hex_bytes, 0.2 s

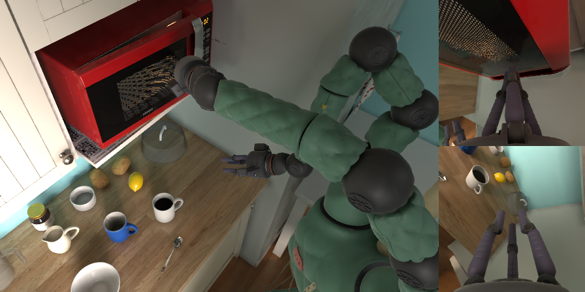R 82 868 653, -78 51 36, -47 -86 21, 28. L -67 548 734, -33 39 86, -9 -92 38, 2. Camera 1190, 5 77 64, 100 -6 0

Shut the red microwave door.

8047FF7F8800800800B9A8608418A17EC808800FFD
